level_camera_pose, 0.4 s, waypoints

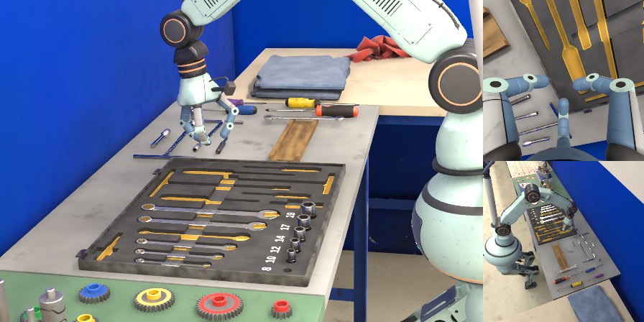R -93 552 1644, 17 98 -5, -91 14 -40, 39, tips 0 -33 135, 21 12 133, -21 12 133. Base. Camera 1423, -2 34 94, 100 5 0
R477638661517598495409514460039t500500500i500500500m500500500 B500500500

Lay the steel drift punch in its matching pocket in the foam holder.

R479641690505600499400505503030t500511498i498499500m502499500 B499500500
